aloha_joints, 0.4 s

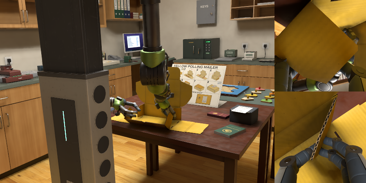R joints -23 -1 74 16 -28 118, 524 -72 22, 42 -23 -88, -45 -89 1, 0, tips 0 -8 144, 12 13 147, -12 3 144. L joints 15 -12 69 103 -62 122, 387 73 78, 11 -94 -32, 97 4 23, 27, tips 0 22 145, 12 -24 147, -12 -20 147. Torso joints 764. Base. Camera -773 -715 501, 81 54 -21, 55 -84 -4
[0.269, -0.210, 1.201, 1.790, -1.078, 2.137, 0.21, 0.000, 0.022, 0.145, 0.012, -0.024, 0.147, -0.012, -0.020, 0.147, -0.401, -0.016, 1.300, 0.279, -0.492, 2.062, 0.00, 0.000, -0.008, 0.144, 0.012, 0.013, 0.147, -0.012, 0.003, 0.144, 0.764, 0.000, 0.000, 0.000]

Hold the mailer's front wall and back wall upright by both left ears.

[0.241, -0.091, 1.106, 1.776, -1.073, 2.275, 0.19, 0.000, 0.022, 0.145, 0.012, -0.018, 0.146, -0.012, -0.021, 0.147, -0.388, -0.004, 1.258, 0.351, -0.491, 1.988, 0.00, 0.000, 0.018, 0.129, 0.012, -0.014, 0.136, -0.012, -0.012, 0.136, 0.763, 0.000, 0.000, 0.000]
